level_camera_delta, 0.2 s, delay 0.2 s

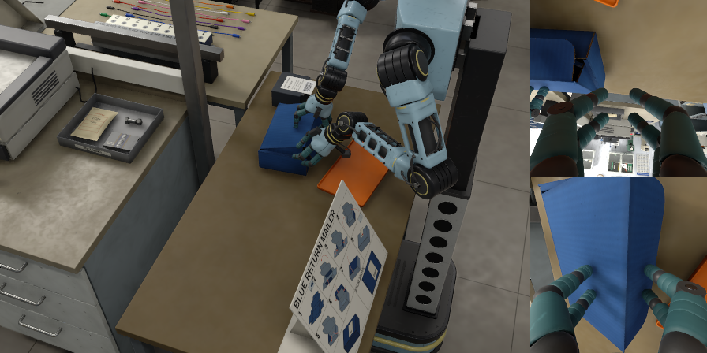R 91 1383 1539, -32 94 9, 91 34 -25, 63, tips 18 -40 131, 19 39 131, -19 40 131, -19 -39 131. L 63 1330 1356, -61 75 25, -29 8 -95, 25, tips 19 21 131, 19 -20 131, -19 -21 131, -19 21 131. Base. Camera 1491, -3 72 69, 100 4 0

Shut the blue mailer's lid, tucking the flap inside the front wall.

R497501500500500500499t500500500i500499500m500500500r500500500 L440511536511515441501t500500500i500500500m500500500r500500500 B500500500
